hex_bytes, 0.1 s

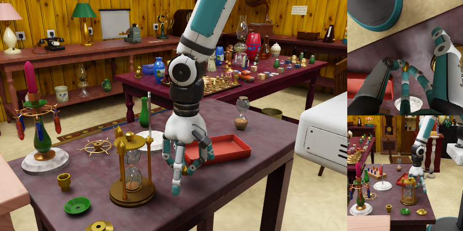R 30 388 622, 0 100 0, -85 0 53, 13, tips 0 -14 147, 89 -29 145, 9 12 146, -8 12 146, -89 -29 145. Camera 433, 0 37 93, 100 0 0

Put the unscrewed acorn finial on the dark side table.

7FD8008638077F98BEFF98008008008008008008008008007F27F8800800800800
